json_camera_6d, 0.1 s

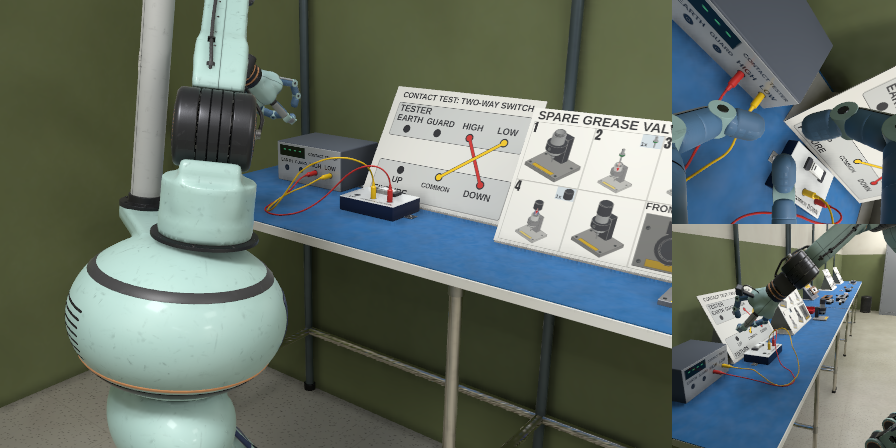R -111 -275 1846, 56 44 70, 82 -19 -54, 30, tips 0 -23 133, 19 11 133, -20 11 132. Base. Camera 513, 0 -95 -30
{"arm": {"position": [-0.111, -0.275, 1.846], "rotation": [0.105, -0.877, 0.468, 0.822, -0.188, -0.538], "gripper": 0.030, "thumb": [0.000, -0.023, 0.133], "index": [0.019, 0.011, 0.133], "middle": [-0.020, 0.011, 0.132]}, "base": [0.000, 0.000, 0.000]}

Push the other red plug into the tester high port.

{"arm": {"position": [-0.114, -0.300, 1.819], "rotation": [0.109, -0.874, 0.473, 0.819, -0.190, -0.541], "gripper": 0.030, "thumb": [0.000, -0.023, 0.133], "index": [0.020, 0.011, 0.133], "middle": [-0.020, 0.012, 0.133]}, "base": [0.000, 0.000, 0.000]}
